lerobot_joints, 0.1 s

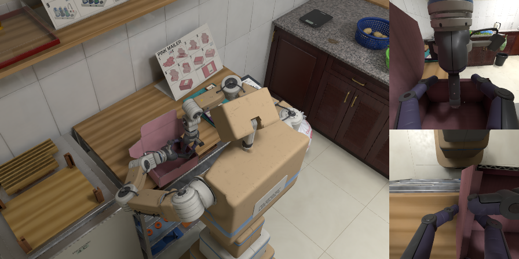R joints 95 0 -110 79 -70 7 84, 397 -77 25, 0 1 -100, 7 100 1, 5, tips 0 3 144, 0 25 145. L joints 58 23 -80 78 -27 29 135, 399 -53 88, -7 -97 -25, -100 7 -1, 66, tips 0 42 146, 0 -40 146. Torso joints 522. Base. Camera -455 704 1484, 48 -46 -75, -69 -73 0
{"right_j1.pos": 94.6, "right_j2.pos": 0.4, "right_j3.pos": -110.5, "right_j4.pos": 79.2, "right_j5.pos": -69.9, "right_j6.pos": 7.2, "right_j7.pos": 83.8, "right_grip.pos": 4, "right_thumb_x.pos": 0.0, "right_thumb_y.pos": 2.8, "right_thumb_z.pos": 144.1, "right_index_x.pos": 0.0, "right_index_y.pos": 24.6, "right_index_z.pos": 145.4, "left_j1.pos": 57.8, "left_j2.pos": 23.3, "left_j3.pos": -80.5, "left_j4.pos": 77.6, "left_j5.pos": -26.9, "left_j6.pos": 29.1, "left_j7.pos": 134.7, "left_grip.pos": 52, "left_thumb_x.pos": 0.0, "left_thumb_y.pos": 42.1, "left_thumb_z.pos": 145.8, "left_index_x.pos": 0.0, "left_index_y.pos": -40.2, "left_index_z.pos": 146.2, "t1.pos": 521.7, "forward.pos": 0.0, "left.pos": 0.0, "turn_left.pos": 0.0}

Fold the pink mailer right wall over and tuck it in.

{"right_j1.pos": 94.7, "right_j2.pos": 0.3, "right_j3.pos": -110.4, "right_j4.pos": 79.2, "right_j5.pos": -69.9, "right_j6.pos": 7.4, "right_j7.pos": 83.8, "right_grip.pos": 0, "right_thumb_x.pos": 0.0, "right_thumb_y.pos": 8.2, "right_thumb_z.pos": 141.7, "right_index_x.pos": 0.0, "right_index_y.pos": 15.6, "right_index_z.pos": 142.9, "left_j1.pos": 57.6, "left_j2.pos": 23.1, "left_j3.pos": -81.3, "left_j4.pos": 76.8, "left_j5.pos": -27.4, "left_j6.pos": 28.5, "left_j7.pos": 134.1, "left_grip.pos": 54, "left_thumb_x.pos": 0.0, "left_thumb_y.pos": 42.3, "left_thumb_z.pos": 146.4, "left_index_x.pos": 0.0, "left_index_y.pos": -43.1, "left_index_z.pos": 147.3, "t1.pos": 520.9, "forward.pos": 0.0, "left.pos": 0.1, "turn_left.pos": 0.0}
